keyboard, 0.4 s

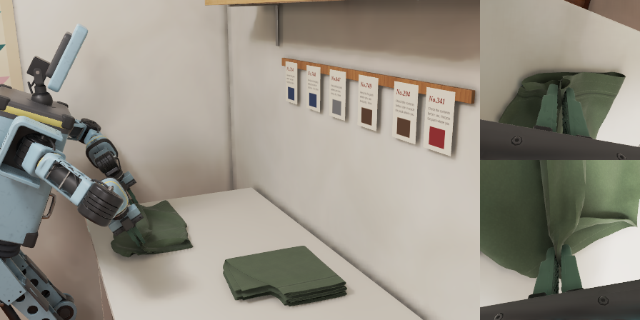R -364 762 1772, 43 89 15, 82 -46 34, 6. L -463 766 2189, 43 89 16, 83 -46 31, 8. Base. Camera 1589, -1 26 96, 100 3 0

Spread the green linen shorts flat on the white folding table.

R> a5 f5 s1 x1 L> a1 f4 s1 x2
